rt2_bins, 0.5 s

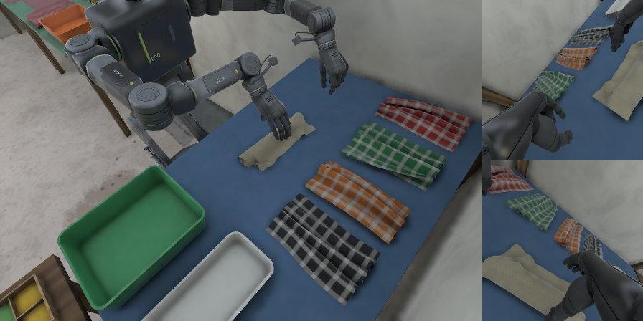R 517 71 88, 0 0 -100, 100 -10 0, 96, tips 15 -11 123, 21 104 125, 4 104 126, -13 101 123, -29 97 106. L 566 316 108, 0 0 -100, -91 42 0, 14, tips 15 -26 124, 15 -67 126, 6 -43 74, -10 -41 66, -22 -39 59. Base. Camera 918 -437 740, -48 39 -79, 74 66 -12

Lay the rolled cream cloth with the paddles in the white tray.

0 124 131 120 128 127 126 62 128 139 129 128 114 129 128 115 128 128 115 128 129 118 132 128 128 128 128 128 128 218 128 128 128 128 128 128 128 128 128 128 128 128 128 128 128 128 128 128
